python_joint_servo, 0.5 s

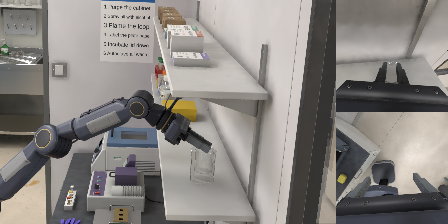R joints -15 11 3 83 -20 93 18, 421 -201 1239, 0 0 -100, 0 -100 0, 110. L joints 20 35 13 19 -38 58 6, 651 594 1407, 73 48 -49, 55 -83 0, 23. Torso joints 580. Camera 1479 -525 1904, -63 72 -28, 74 67 4
right.servo_j([-0.259, 0.192, 0.059, 1.443, -0.344, 1.618, 0.320])
right.gripper.move(0.110)
left.servo_j([0.358, 0.611, 0.223, 0.338, -0.657, 1.010, 0.113])
left.gripper.move(0.023)
torso.move(0.580)

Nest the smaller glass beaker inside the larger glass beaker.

left.servo_j([0.371, 0.595, 0.218, 0.398, -0.653, 0.992, 0.134])
left.gripper.move(0.025)
